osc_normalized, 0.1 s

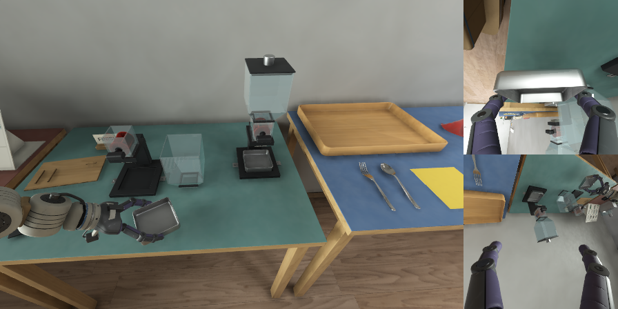R 338 -439 441, 69 56 -46, -47 83 31, 126, tips 0 -74 146, 0 74 147. L 425 206 70, 33 -63 -70, 89 46 1, 105, tips 0 61 147, 0 -60 148. Base. Camera 108 -5 589, 75 -4 -66, -6 -100 0

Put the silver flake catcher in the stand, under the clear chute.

[0.000, 0.000, 0.000, 0.000, 0.000, 0.000, -1.00, 0.000, 0.000, 0.000, 0.000, 0.000, 0.000, 0.000, 0.136, 0.020, 0.001, 0.000, 0.104, -0.42, 0.000, 0.000, 0.000, 0.000, 0.000, 0.000, 0.000, 0.000, 0.000]
